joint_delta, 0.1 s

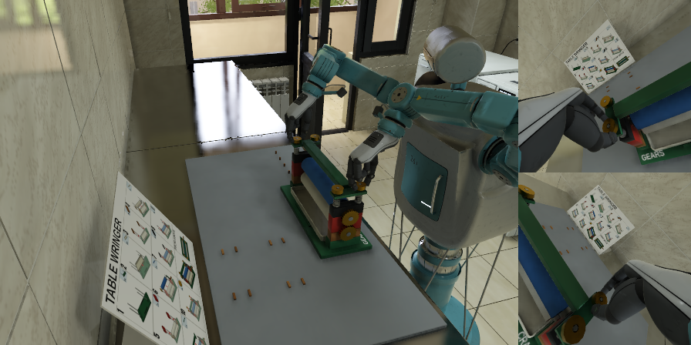R joints 130 47 -96 114 85 -73 54, 510 -152 211, 0 0 -100, 96 29 0, 12, tips 16 29 124, 15 67 125, 6 45 63. L joints 149 36 -110 125 91 -84 100, 450 149 211, -1 0 -100, -96 -29 1, 12, tips 14 -29 124, 15 -67 125, 7 -45 63. Torso joints 241. Base. Camera 889 865 713, -21 -84 -50, -97 25 -2

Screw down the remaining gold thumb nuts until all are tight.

R511480492507473457609488t501522493i503480494m500499501 L487533513510482536411488t503482495i503515496m500500500 B500500500
